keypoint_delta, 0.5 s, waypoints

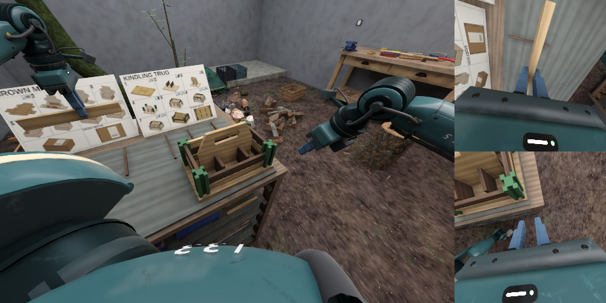R 237 304 337, -20 91 37, 88 0 48, 20. L -448 228 428, -1 100 0, 48 1 -88, 11. Base. Head 29 43. Camera 488, 0 68 73, 100 0 0

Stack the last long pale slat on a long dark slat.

R500499500 L695493473496500508507501489 B500500500 E499500
